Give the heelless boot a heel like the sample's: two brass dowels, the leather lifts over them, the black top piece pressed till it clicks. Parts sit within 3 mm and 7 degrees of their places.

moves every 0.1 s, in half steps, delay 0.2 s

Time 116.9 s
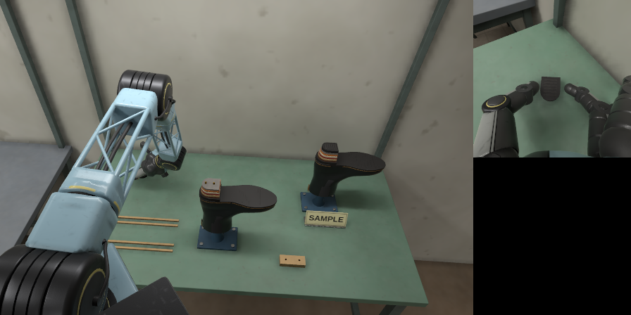C544 R411779521443569545562500578044t500465676i530625657m500532678r470622659e448628436

Rt500511500m500489500
Rt500511500m500490500
R500500500t500504499i500499501m500493498r500502498
Rt500511496i500496504m500481492r500499501
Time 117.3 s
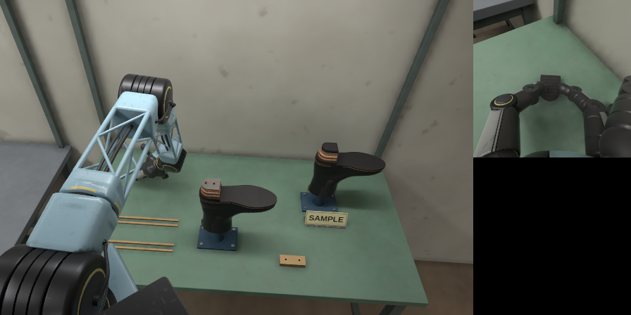C544 R411781521443569545562500578020t500477676i530625657m500520678r470622660e448631436

Rt500518491i500492507m500470485r500495504
Rt500520491i500491507m500469484r500492506
Ri500492507r500492506
Ri500492506r500492506
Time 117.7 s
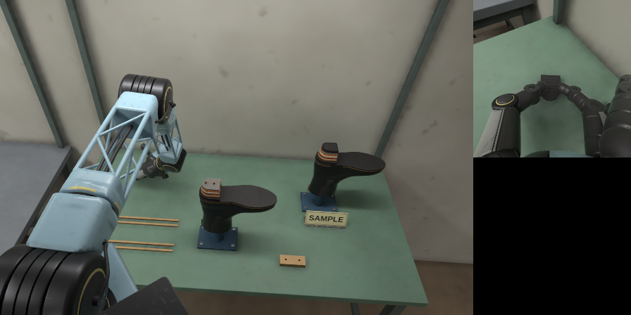C544 R411781521443569545562500578019t500477676i530619662m500520679r470618663e448631436

Ri500492505r500492505
R498500498500500500500i500492505r500492505
R498502498
Ri500493504r500492505
